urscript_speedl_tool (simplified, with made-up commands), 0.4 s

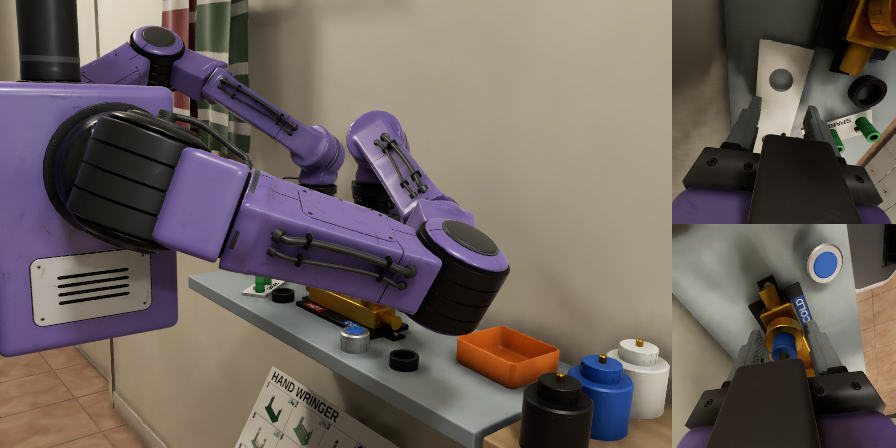R 62 283 907, 0 100 0, -91 0 -41, 55. L -27 317 1110, 0 100 0, -79 0 -62, 55. Base. Camera 347, 1 21 98, 100 -3 0

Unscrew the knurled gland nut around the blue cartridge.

right: speedl(in_tool([0.002, 0.003, 0.000, 0.00, 0.00, 2.07]), a=5)
right: rq_move(105)
left: speedl(in_tool([0.000, 0.000, 0.000, 0.00, 0.00, 0.00]), a=5)
left: rq_move(106)
set_base([0.000, 0.000, 0.000])
